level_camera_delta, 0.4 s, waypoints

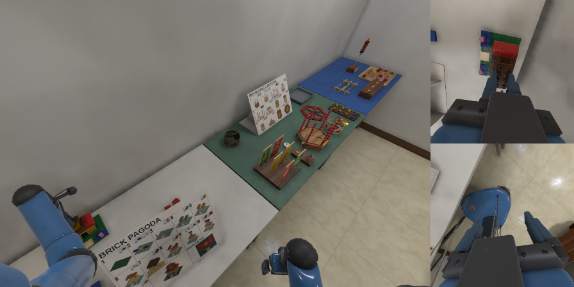R 221 774 122, 0 100 0, 100 0 -3, 94. L -606 788 292, 0 100 0, -68 0 73, 24. Base. Camera 929, 0 73 68, 100 0 0

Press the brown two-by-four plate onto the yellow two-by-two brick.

R500500500 L500522499500501500476 B500500500
